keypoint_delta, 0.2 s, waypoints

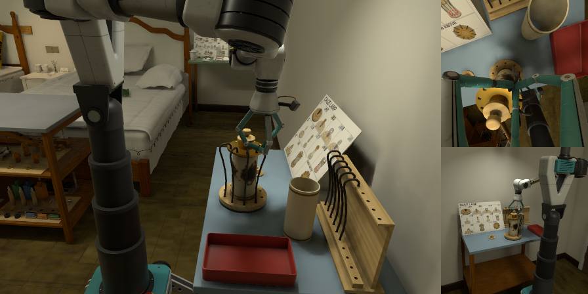R 128 414 839, 0 100 0, -78 0 -63, 2, tips 0 -8 165, 5 5 165, -5 5 165. Base. Camera 601, 1 42 91, 100 -2 0

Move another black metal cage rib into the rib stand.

R500499500515500512486500488t500520486i478485482m520486483 B500500500
